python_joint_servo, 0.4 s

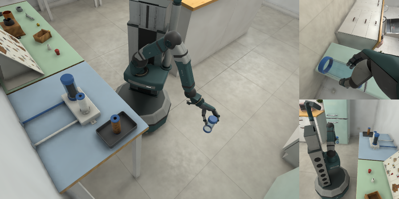R joints -72 35 119 -39 -68, 279 577 561, 73 42 -54, -49 87 2, 46, tips 15 14 124, 21 75 125, 4 75 125. Torso joints 244. Base. Camera 1016 343 1566, -60 -15 -78, -32 95 6
arm.servo_j([-1.249, 0.608, 2.073, -0.681, -1.189])
arm.gripper.move(0.046)
arm.move_thumb(0.015, 0.014, 0.124)
arm.move_index(0.021, 0.075, 0.125)
arm.move_middle(0.004, 0.075, 0.125)
torso.move(0.244)
base.move(0.000, 0.000, 0.000)

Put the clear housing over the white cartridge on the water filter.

arm.servo_j([-1.249, 0.618, 2.074, -0.692, -1.189])
arm.gripper.move(0.031)
arm.move_thumb(0.016, 0.044, 0.117)
arm.move_index(0.020, 0.055, 0.120)
arm.move_middle(0.004, 0.063, 0.122)
torso.move(0.287)
